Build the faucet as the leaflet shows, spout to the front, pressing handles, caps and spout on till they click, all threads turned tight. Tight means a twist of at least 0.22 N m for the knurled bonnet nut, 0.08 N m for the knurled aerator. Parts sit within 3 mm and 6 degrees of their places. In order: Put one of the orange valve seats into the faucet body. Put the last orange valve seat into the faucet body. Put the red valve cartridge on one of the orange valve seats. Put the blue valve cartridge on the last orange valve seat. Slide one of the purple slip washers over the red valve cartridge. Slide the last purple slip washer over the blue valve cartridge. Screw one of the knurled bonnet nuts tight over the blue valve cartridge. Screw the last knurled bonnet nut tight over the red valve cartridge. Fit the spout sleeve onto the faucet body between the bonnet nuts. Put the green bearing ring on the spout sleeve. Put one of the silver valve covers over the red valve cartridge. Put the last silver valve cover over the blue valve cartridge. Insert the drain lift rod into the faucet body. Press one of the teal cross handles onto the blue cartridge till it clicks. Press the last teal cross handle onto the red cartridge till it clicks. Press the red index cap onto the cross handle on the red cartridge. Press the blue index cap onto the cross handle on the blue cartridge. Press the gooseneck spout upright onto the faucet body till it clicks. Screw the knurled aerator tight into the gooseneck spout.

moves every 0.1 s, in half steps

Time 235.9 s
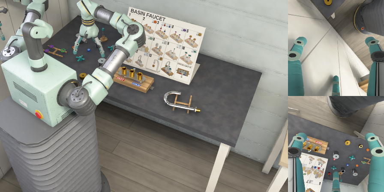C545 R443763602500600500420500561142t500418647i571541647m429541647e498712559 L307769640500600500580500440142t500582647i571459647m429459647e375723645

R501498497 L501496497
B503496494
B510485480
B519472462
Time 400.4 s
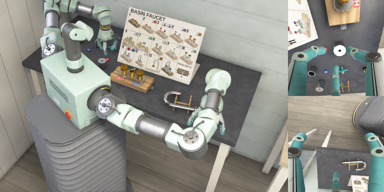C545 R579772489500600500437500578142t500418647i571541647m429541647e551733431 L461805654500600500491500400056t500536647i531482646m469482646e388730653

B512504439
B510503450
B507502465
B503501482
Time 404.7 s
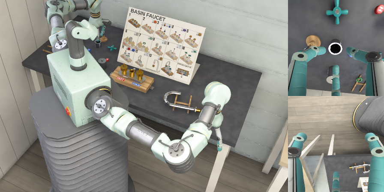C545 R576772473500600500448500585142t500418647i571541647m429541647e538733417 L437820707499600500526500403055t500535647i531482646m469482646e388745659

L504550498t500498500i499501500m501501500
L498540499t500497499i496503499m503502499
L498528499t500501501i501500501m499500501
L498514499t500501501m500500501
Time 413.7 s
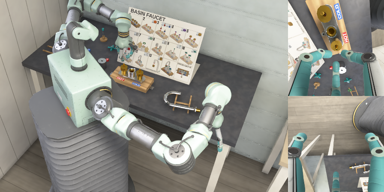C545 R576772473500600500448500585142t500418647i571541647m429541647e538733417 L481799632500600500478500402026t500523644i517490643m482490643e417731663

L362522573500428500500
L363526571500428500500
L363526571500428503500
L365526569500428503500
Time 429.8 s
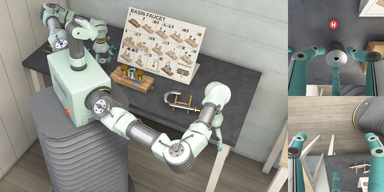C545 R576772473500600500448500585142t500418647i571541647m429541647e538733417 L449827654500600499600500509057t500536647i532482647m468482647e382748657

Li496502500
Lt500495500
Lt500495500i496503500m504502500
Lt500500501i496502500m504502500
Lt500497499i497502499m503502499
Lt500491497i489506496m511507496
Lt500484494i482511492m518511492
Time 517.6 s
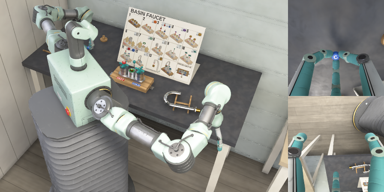C545 R576772473500600500448500585142t500418647i571541647m429541647e538733417 L425829693500600500536500593016t500516646i515492646m487492646e372749652

L598442407500556500500
L611444397500564500500
L615444392500566500500
L616442390500566500500
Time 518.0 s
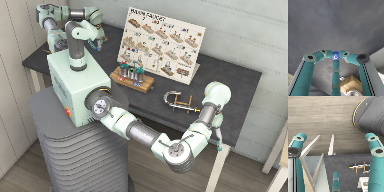C545 R576772473500600500448500585142t500418647i571541647m429541647e538733417 L443819677500600500566500575016t500516646i515492646m487492646e377749655

Re500500500 L615442389500566500500e589490536
L616442390500568500500
L615442392500568500500
L615442392500568500500
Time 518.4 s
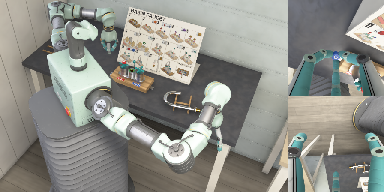C545 R576772473500600500448500585142t500418647i571541647m429541647e538733417 L464810658500600500590500543016t500516646i515492646m487492646e393747661

L615444389500566500500
L616442390498566499500
L615442389498566499500
L615444392498566499500
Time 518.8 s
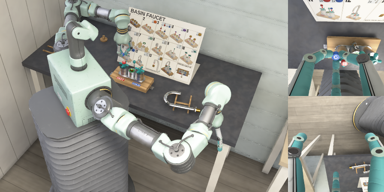C545 R576772473500600500448500585142t500418647i571541647m429541647e538733417 L484800640500600500600500505016t500516646i515492646m487492646e417742664

L615454389500566500500
L611470394500564500500
L586500415500546500500
L555526446498526499500
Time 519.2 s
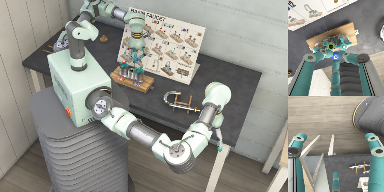C545 R576772473500600500448500585142t500418647i571541647m429541647e538733417 L503795622500600500595500469016t500516646i515492646m487492646e443737659

L524530476
L506518492
Li489505495m509505496
hold
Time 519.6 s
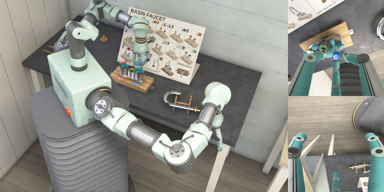C545 R576772473500600500448500585142t500418647i571541647m429541647e538733417 L506799619500600500594500465016t500516646i515492646m487492646e448740658

hold
hold
hold
L496498502
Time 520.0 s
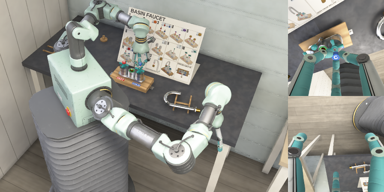C545 R576772473500600500448500585142t500418647i571541647m429541647e538733417 L507799619500600500594500465016t500516646i514492646m486492646e448740658

L495500503
L494500505
Li490506495m510505495
L496498502
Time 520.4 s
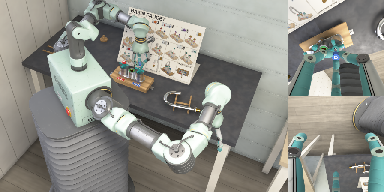C545 R576772473500600500448500585142t500418647i571541647m429541647e538733417 L506799619500600500594500465016t500516646i514492646m486492646e447740658

hold
hold
L498506499
L500518500502498501500
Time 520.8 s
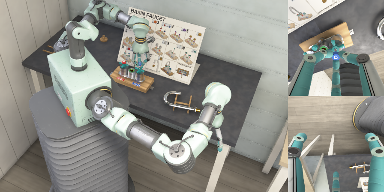C545 R576772473500600500448500585142t500418647i571541647m429541647e538733417 L506800619500600500594500465016t500516646i514492646m486492646e447740658

L500528500
L499532502
L497526500
L496520502
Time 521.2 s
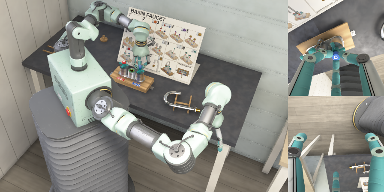C545 R576772473500600500448500585142t500418647i571541647m429541647e538733417 L507805619499600500594501466016t500516646i514492646m486492646e448743658

hold
L497504500
hold
hold
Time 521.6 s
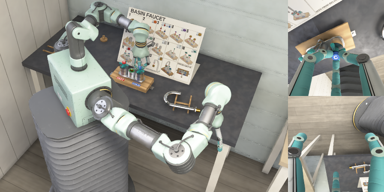C545 R576772473500600500448500585142t500418647i571541647m429541647e538733417 L506806619499600500594501466016t500516646i514492646m486492646e448744658

hold
Lt500495497i493504496m508503496
Lt500498499i497501499m503501499
Lt500501500i501500500m499500500
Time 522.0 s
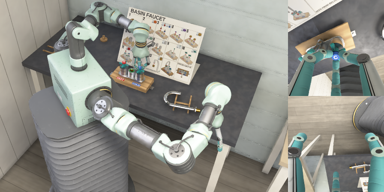C545 R576772473500600500448500585142t500418647i571541647m429541647e538733417 L506806619499600500594501466017t500516646i515491646m486492646e448744658

Lt500502500i502499500m498499500
Lt500503500i502499500m497499500
Lm498499500
hold
Lt500501500m499499500
